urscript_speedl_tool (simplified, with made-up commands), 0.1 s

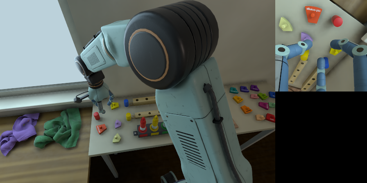R -165 530 385, 1 100 -1, -15 1 99, 41, tips 0 -28 147, 25 15 146, -25 14 146. Base. Camera 661, 0 74 67, 100 0 0

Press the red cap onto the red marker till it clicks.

speedl(in_tool([0.134, 0.049, 0.121, -0.04, -0.09, 0.00]), a=5)
rq_move(181)
set_thumb([0.000, 0.000, 0.000])
set_index([0.000, 0.000, 0.000])
set_middle([0.000, 0.000, 0.000])
set_base([0.000, 0.000, 0.00])
